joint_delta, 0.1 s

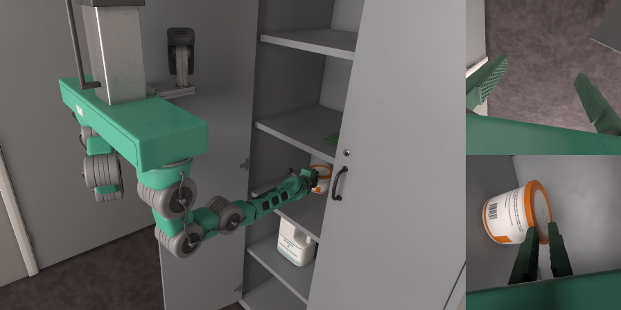R joints -4 10 61 16 62 -14 34, 795 -135 104, 95 25 -17, 17 4 99, 16. L joints 68 -60 85 90 115 154 47, 120 533 53, 0 0 -100, 0 -100 0, 104. Torso joints 158. Base. Camera -342 -902 864, 57 68 -46, 78 -63 3

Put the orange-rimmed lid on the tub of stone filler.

R501475525502495497506500
